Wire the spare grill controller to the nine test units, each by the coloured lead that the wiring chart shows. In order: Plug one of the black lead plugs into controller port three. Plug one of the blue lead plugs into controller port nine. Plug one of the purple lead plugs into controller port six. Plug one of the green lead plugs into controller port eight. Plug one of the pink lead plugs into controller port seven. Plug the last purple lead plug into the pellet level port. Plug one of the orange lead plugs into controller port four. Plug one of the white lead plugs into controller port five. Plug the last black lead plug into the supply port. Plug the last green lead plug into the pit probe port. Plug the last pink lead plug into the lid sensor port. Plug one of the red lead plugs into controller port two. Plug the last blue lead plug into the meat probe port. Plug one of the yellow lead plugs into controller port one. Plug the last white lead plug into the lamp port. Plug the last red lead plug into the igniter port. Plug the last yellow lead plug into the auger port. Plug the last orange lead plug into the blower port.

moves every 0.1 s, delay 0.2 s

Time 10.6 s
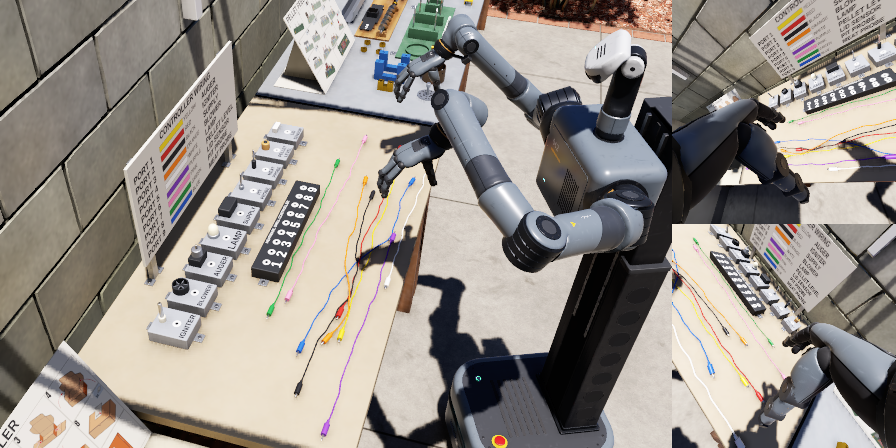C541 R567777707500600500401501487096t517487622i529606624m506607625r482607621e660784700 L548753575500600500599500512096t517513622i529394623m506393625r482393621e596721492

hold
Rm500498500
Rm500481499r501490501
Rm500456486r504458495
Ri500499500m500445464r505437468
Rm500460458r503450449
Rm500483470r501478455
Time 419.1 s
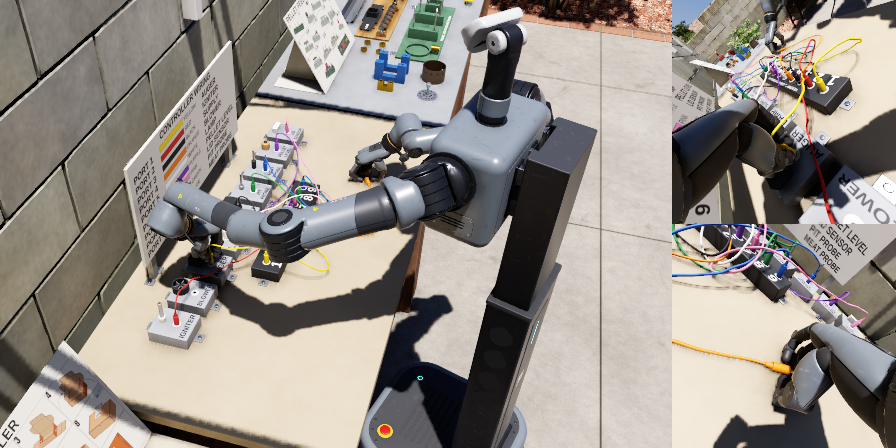C541 R533837681499600500401499511009t517528607i526564609m506544574r487541566e645771672 L430819581503600502445504416002t517465622i524444624m506447623r486457557e481742516

L500513497
L500514497
hold
L501510497
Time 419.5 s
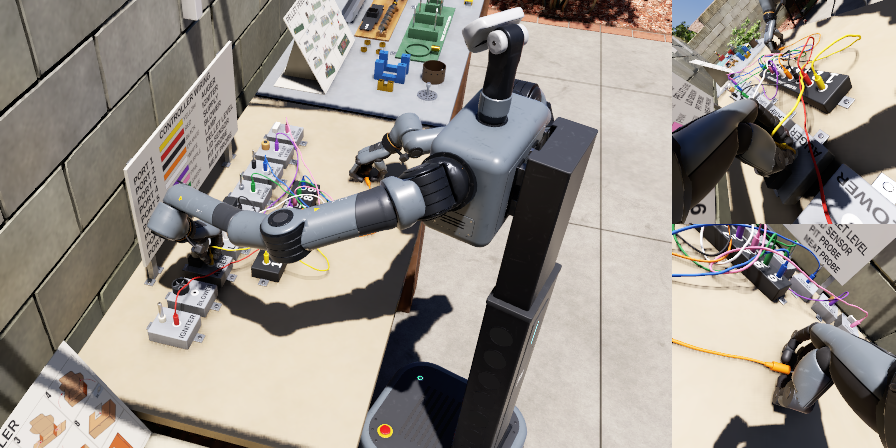C541 R533837682499600500401499511009t517529607i526564609m506544574r487541566e645771672 L430821581502600503445504416002t517464622i524444624m506447623r486457557e481743517

Rt500498501
hold
Rt500501501i500497500
Rt500504500i500495500
hold
Ri500495500
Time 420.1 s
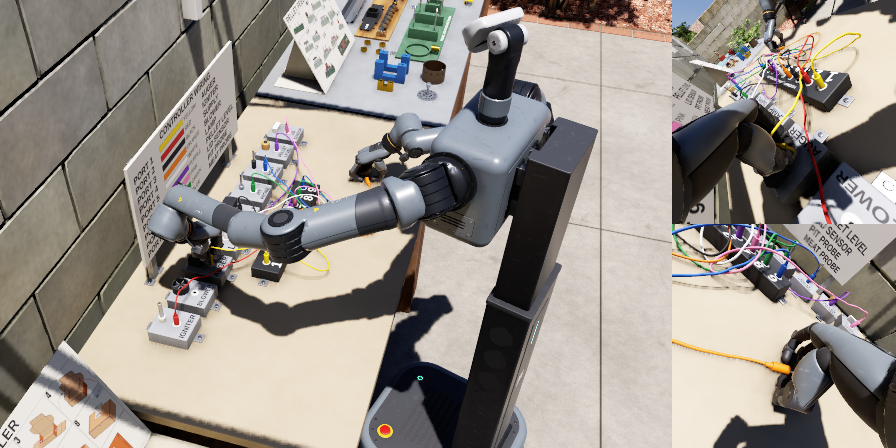C541 R533837682499600500401499511009t517529607i525564609m506544574r487541566e645771672 L430821581502600503446504416002t517464622i524444624m506447623r486457557e481743517

Rt500502500i500495500
Ri500495500
Rt500499500i500499499
R498502500t501502499i500498498m500500498r500500498
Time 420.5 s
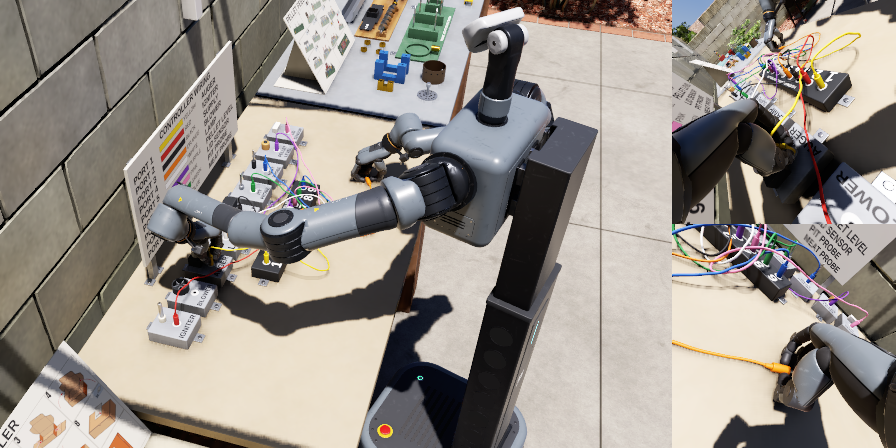C541 R533837682499600500401499511003t517532607i525558609m506544574r487541566e645771672 L430821581502600503446504416002t517464622i524444624m506447623r486457557e481743517

Rm500500497r500500497
Rt501504499i500496499m500500497
Rm500500497r500500497
Rm500500497r500500497
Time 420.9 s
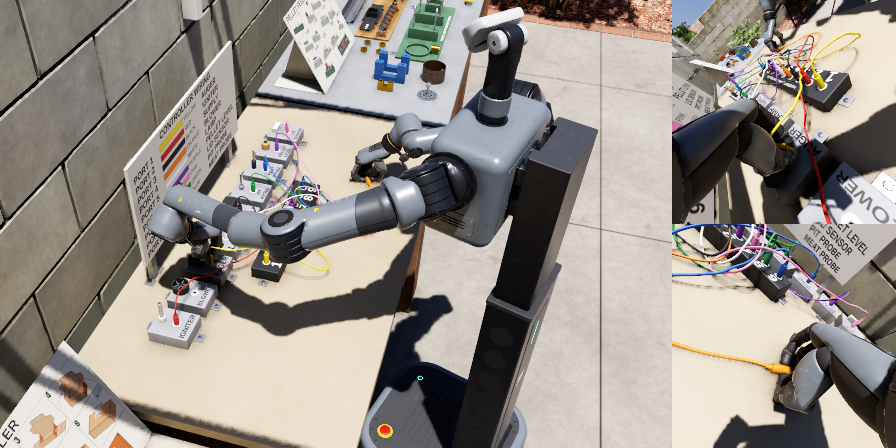C541 R533838682499600500401499511002t517532607i525557608m506544573r487541564e645771672 L430821581502600503446504416002t517464622i524444624m506447623r486457557e481743517

Rt500503499m500500497
Rm500500497r500500497
hold
R500501500m500500497r500501498 L501510498
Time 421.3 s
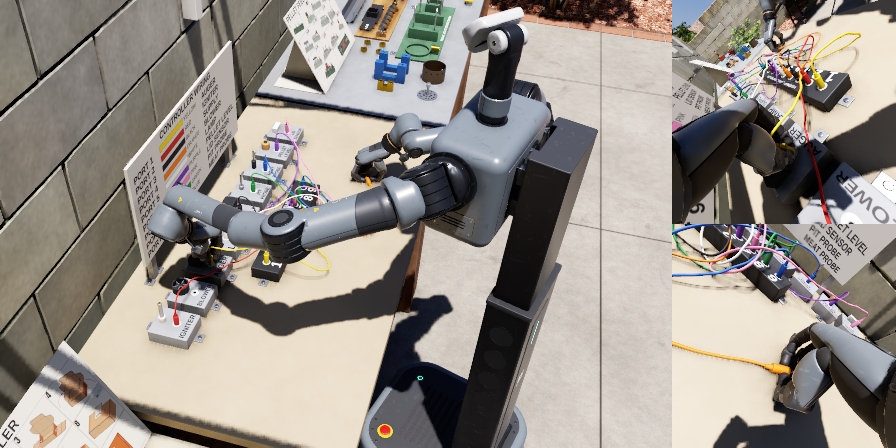C541 R533837682499600500401499511002t517532607i525556609m506544569r487541561e645771672 L430821581502600503446504416002t517464622i524444624m506447623r486457557e481743517

hold
hold
R498498500t501505499i500496498r500501500 L501505499t500487496i500506498m500509496
R499493500499499500500t501508497i499493496 L500501500500500500500t500495499i500502500m500503499
